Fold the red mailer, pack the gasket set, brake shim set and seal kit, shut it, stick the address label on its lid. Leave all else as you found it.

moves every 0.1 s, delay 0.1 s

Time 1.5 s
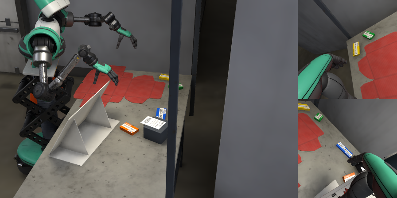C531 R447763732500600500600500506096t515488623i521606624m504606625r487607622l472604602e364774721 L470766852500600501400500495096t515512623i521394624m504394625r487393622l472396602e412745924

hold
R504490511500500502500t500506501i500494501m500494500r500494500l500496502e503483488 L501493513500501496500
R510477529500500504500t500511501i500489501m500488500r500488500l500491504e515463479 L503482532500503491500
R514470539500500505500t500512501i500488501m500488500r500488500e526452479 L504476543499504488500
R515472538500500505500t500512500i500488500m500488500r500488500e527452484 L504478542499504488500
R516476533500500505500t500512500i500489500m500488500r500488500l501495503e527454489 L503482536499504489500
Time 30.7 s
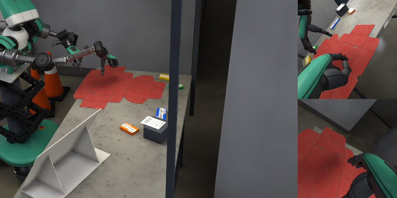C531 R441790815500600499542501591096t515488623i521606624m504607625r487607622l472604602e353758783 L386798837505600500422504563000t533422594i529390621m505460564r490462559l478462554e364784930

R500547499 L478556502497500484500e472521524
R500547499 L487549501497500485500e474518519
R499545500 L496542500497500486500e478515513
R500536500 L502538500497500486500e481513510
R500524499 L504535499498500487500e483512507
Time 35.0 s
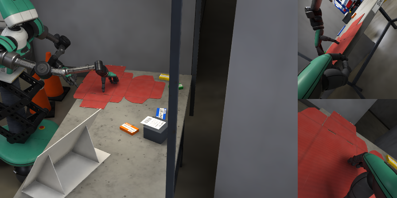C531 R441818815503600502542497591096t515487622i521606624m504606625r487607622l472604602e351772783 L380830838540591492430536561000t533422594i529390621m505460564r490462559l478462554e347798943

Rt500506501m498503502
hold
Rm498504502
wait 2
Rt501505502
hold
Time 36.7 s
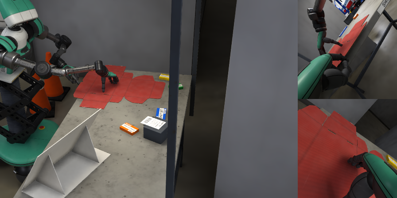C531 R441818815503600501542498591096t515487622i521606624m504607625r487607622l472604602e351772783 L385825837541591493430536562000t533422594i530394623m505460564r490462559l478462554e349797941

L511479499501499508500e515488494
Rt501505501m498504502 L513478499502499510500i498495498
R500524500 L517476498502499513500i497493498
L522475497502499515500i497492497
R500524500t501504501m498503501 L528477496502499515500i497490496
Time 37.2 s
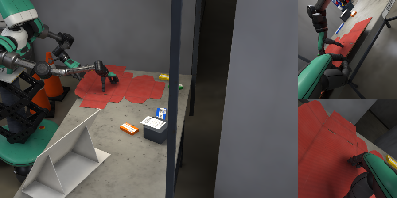C531 R441818815503600501542497591096t515488622i521606624m504607625r487607622l472604602e351772783 L388814836525597496426522563000t533422594i529398624m505460564r490462559l478462554e356792938

L532481496503499515500i498490496
Rt502504501 L536486495502499514500i498488495
R500525500 L538491494502499511500i499489496
L540500493i499491496
L538508494
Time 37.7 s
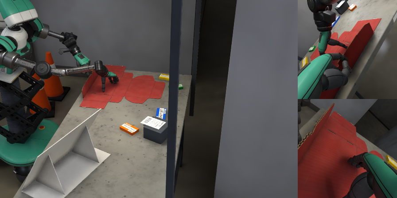C531 R441818815503600502542497591096t515487622i521606624m504606625r487607622l472604602e351772783 L401806834504600500423503564000t533422594i527390621m505460564r490462559l478462554e364785930

Rm499504501 L534515495500499501500i500492496
L528517496i500492497
L523518497i501492497
L517518497
L514518499i500493498e500501498
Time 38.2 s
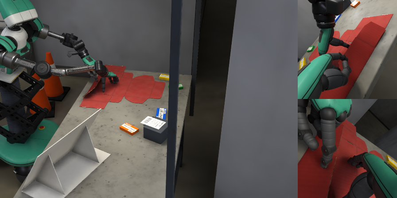C531 R441818815503600501542497591096t515488623i521606624m504607625r487607622l472604602e351772783 L413810831504600499423504564000t533422594i529391621m505460564r490462559l478462554e366785925

L512519499i499491497e501500498
Li499489496
R501526500t504504501 Li498488495
Rm501504501
Li498487495
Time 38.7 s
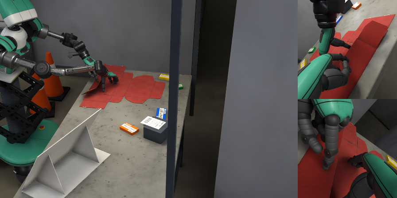C531 R440818815504600501542497591096t514488623i521606624m503607625r487607622l472604602e351772783 L414811831507600496423507564000t533422594i529394623m505460564r490462559l478462554e365785925

Rt505504501 Li498485494
Rm501503501
hold
Li498484493
Rt505504501m501503501
Li497483492
Rt506504501
Li498482491
Li498482492
Rm501503502 Li498483493
hold
Li498482492
Rt506503500m502502501 L509515500i498480491
Li498480490
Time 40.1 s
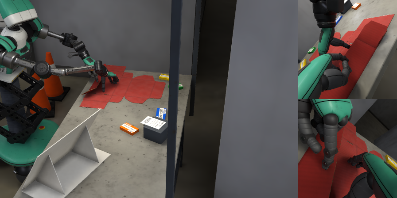C531 R441818815504600501542497591096t514488623i521606624m504607626r487607622l472604602e351772783 L414811831507600496424507564000t533422594i529393622m505460564r490462559l478462554e365785926

Rt507503501
R500527500
Rt508504501 Li497484490
Li497488492
Li496492495
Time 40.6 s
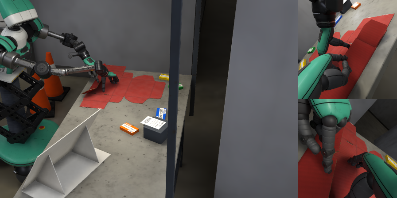C531 R441818815504600501542497591096t515487622i521606624m504606625r487607622l472604602e351772783 L414812831507600497424507564000t533422594i530384620m505460564r490462559l478462554e365785926

Rt506504501m501503501 Li496489492
Li496493495
Rt505504501 Li496490492
Li496494495
Li497491492
Rt505504501 Li497489492
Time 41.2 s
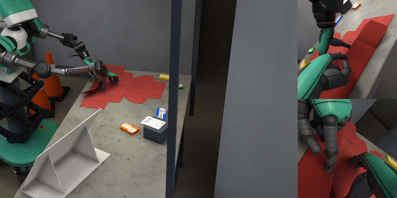C531 R441818815504600501542498591096t515488622i521606624m504607625r487607622l472604602e351772783 L414812831507600496424508564000t533422594i529384618m505460564r490462559l478462554e365785926

Rm501502501 L507511501i496491494
Rt504504501 L501502502i496492496
L494492503i496494497
Rt504505501m500502502 L484485504i496496499
Rt503505501 L476483506i497497500
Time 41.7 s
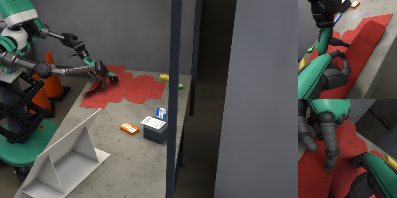C531 R441818815503600501542498591096t516487622i521606624m505607625r487607622l472604602e351772783 L412811831505600498423505564000t533422594i529381614m505460564r490462559l478462554e366785926

R498526500 L468490507i499500502
R498525500 L466498508i499501502
Rm499502502 L466506507i499502502
L470509511i502504503
Rm498502502 L485509526501504500500i503507504e486498532
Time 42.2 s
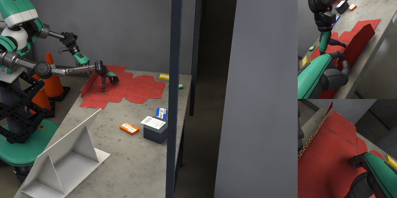C531 R441818815503600501542497591096t516487622i521606624m505607625r487607622l472604602e351772783 L396805834504600499422504563000t533422594i526379615m505460564r490462559l478462554e364785930

L502508545501507499500i503509504e478489550
L513507556501509498500i501508503e471483559
L514507558500509498500
Rm498502501 L514508557500510498500i500502501
L515507556501510498500
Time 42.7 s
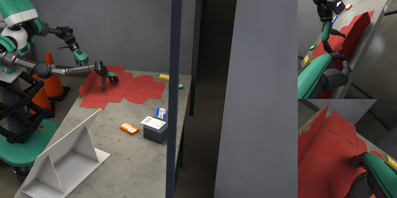C531 R441818815503600502542497591096t516487622i521606624m504606626r487607622l472604602e351772783 L395808855508600499430506571000t533422594i529390621m505460564r490462559l478462554e352780953

L515507556501509498500
L515507556500509498500
L518507552500510498500
L523505544501510498500
L530503526501511499500
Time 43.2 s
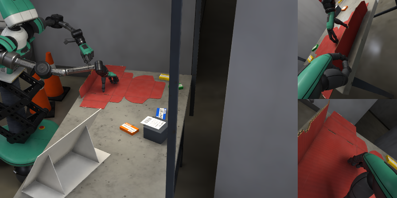C531 R441818815503600501542497591096t515487622i521606624m504606625r487607622l472604602e351772783 L401810883513599498443509582000t533422594i529390621m505460564r490462559l478462554e333764973

L536501508501512500500
L543501497499514501500
L548501493498516502500e537526471
L551503486496520504500e546525460
L550506476495524505500
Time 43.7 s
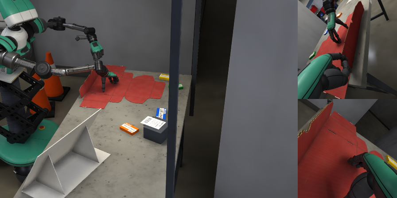C531 R441818815503600501542497591096t515487622i521606624m504607625r487607622l472604602e351772783 L418809889512599494463510592000t533422594i529391621m505460564r490462559l478462554e341770966

L543510466496525507500
L534512460499525507500
Rt503505501 L521513458501523507500i500497499
L509514459503521507500
L498513466505515506500i500496499
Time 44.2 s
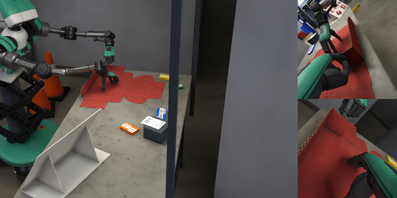C531 R441818815503600501542497591096t516487622i521606624m504606625r487607622l472604602e351772783 L435812872496599487503514599000t533422594i529392622m505460564r490462559l478462554e366776935

L490511473507510505500
L486508483507505504500
L485506489506502503500
L488505495505500502500
L495504499
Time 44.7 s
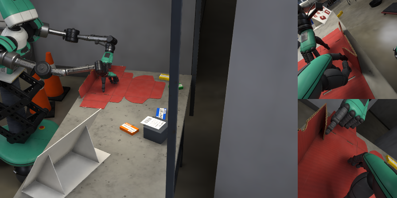C531 R441818815503600501542497591096t515487622i521606624m504607625r487607622l472604602e351772783 L428815860487599497519505598000t533422594i528389621m505460564r490462559l478462554e371775923

L513503507498499499500
L530503516493497498500i501500500
L532503529492491496500
L523502540493485494500i501501500e487504536
L511499552497478493500i500502500e474507560
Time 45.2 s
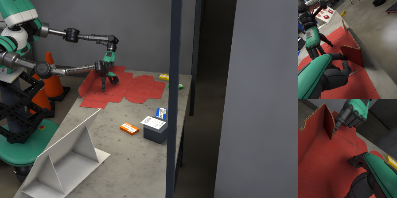C531 R441818815503600501542497591096t516487622i521606624m504607625r487607622l472604602e351772783 L434815865490599492514510599000t533422594i529388621m505460564r490462559l478462554e370774924

L507494554499474493500e468504563
L523495540502475492500e480499537
L547497522504477490500e500494504
L562500510505478489500e513492484
L563503508506479488500
